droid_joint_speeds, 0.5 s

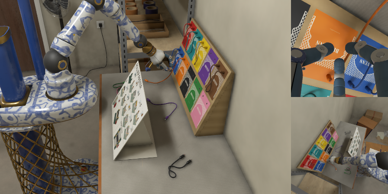R joints -40 42 -20 105 36 -6 -98, 644 211 127, 67 6 -74, -3 100 6, 21, tips 0 -18 146, 16 9 147, -16 9 146. Torso joints 584. Base. Camera 323 -1252 963, 10 81 -57, 99 -13 -1

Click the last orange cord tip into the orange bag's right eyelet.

[0.16, 0.17, 0.02, -0.29, 0.12, 0.82, 1.76, 0.85, 0.000, 0.000, 0.000, 0.000, 0.000, 0.000, 0.000, 0.000, 0.000, -0.001, 0.000, 0.000, 0.000]
